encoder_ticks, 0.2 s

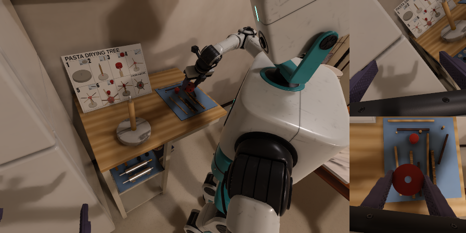R joints 85 59 -87 138 -117 103 115, 393 -280 177, 34 -29 -89, -64 -77 0, 59. L joints -22 46 64 107 113 -85 106, 383 460 317, 74 -58 -33, -67 -61 -43, 128. Torso joints 396. Base. Camera 143 439 716, 28 -64 -72, -88 -48 9
3014,2719,1053,3615,717,3220,3359,59,1798,2575,2776,3265,3333,1086,3249,128,396,0,0,2048

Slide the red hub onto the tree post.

3037,2670,1077,3590,743,3202,3273,49,1798,2575,2777,3265,3334,1085,3248,128,396,0,0,2048
